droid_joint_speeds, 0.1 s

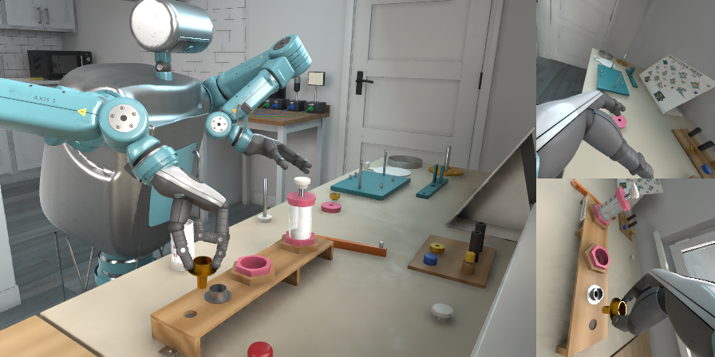R joints 55 110 -40 133 73 -43 8, 468 -429 116, 18 -35 -92, 88 47 0, 12, tips 15 28 124, 16 67 126, 6 44 67. L joints 136 3 -118 144 64 -110 -116, 464 93 134, 84 -32 -43, -25 -94 22, 96, tips 15 12 123, 21 -106 124, 4 -106 125. Torso joints 134. Base. Camera 740 -943 400, -31 91 -27, 95 32 2

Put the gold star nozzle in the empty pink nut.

[-0.13, -0.40, 0.45, -0.04, 0.39, -0.25, -0.68, 1.00, 0.000, 0.000, 0.000, 0.000, 0.000, 0.000, 0.000, 0.000, 0.000, 0.00, 0.00, -0.01, -0.01, -0.01, 0.01, -0.01, 0.00, 0.000, 0.000, 0.000, 0.000, 0.000, 0.000, 0.000, 0.000, 0.000, 0.000, 0.000, 0.000, 0.00]
